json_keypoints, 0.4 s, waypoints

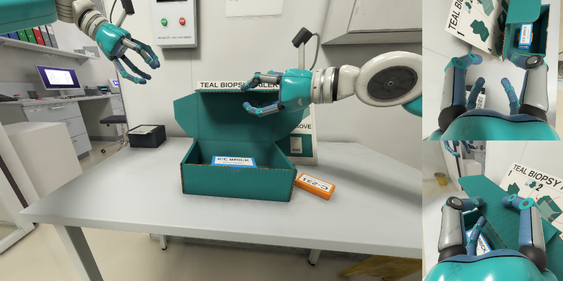R 548 -51 1026, 59 79 -15, 58 -55 -60, 43, tips 0 -30 122, 30 0 122, 0 26 123, -25 0 123. L 606 227 1087, 29 -68 -67, -72 -62 32, 58, tips 0 41 124, 32 0 124, 0 -31 123, -33 0 124. Base. Head 6 21. Camera 170 9 1050, 93 9 -35, 10 -100 0
{"right": {"points": [477.3, -146.6, 1044.5, 529.6, -34.1, 1045.4, 566.4, -68.6, 1007.4], "thumb": [0.0, -30.4, 122.0], "index": [29.6, 0.0, 122.3], "middle": [0.0, 26.1, 122.9], "ring": [-24.8, 0.0, 123.4]}, "left": {"points": [571.3, 308.8, 1166.9, 578.5, 202.8, 1099.0, 634.4, 251.1, 1074.2], "thumb": [0.0, 40.6, 123.6], "index": [32.1, 0.0, 123.7], "middle": [0.0, -30.7, 123.2], "ring": [-32.8, 0.0, 123.5]}, "base": [0.0, 0.0, 0.000], "head": [0.097, 0.358]}

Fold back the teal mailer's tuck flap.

{"right": {"points": [478.7, -146.7, 1065.3, 531.7, -34.6, 1060.9, 561.0, -67.7, 1016.5], "thumb": [0.0, -30.0, 122.9], "index": [25.7, 0.0, 123.4], "middle": [0.0, 25.3, 122.7], "ring": [-25.5, 0.0, 123.3]}, "left": {"points": [572.2, 300.7, 1156.3, 586.5, 200.8, 1085.2, 628.1, 236.7, 1066.7], "thumb": [0.0, 28.1, 121.6], "index": [17.1, 0.0, 120.2], "middle": [0.0, -17.5, 120.3], "ring": [-17.4, 0.0, 120.1]}, "base": [-0.2, 0.0, 0.000]}
